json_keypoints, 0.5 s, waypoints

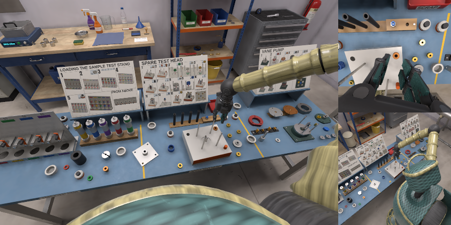R 616 -469 177, 1 0 -100, -42 -91 0, 33. Head -16 48. Camera 125 -23 886, 64 -19 -74, -28 -96 0
{"arm": {"points": [614.9, -468.9, 296.6, 626.8, -444.8, 176.6, 604.5, -493.5, 176.6]}, "head": [-0.284, 0.837]}

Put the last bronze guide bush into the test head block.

{"arm": {"points": [624.7, -405.2, 391.6, 636.1, -370.9, 271.6, 613.3, -439.8, 271.6]}}
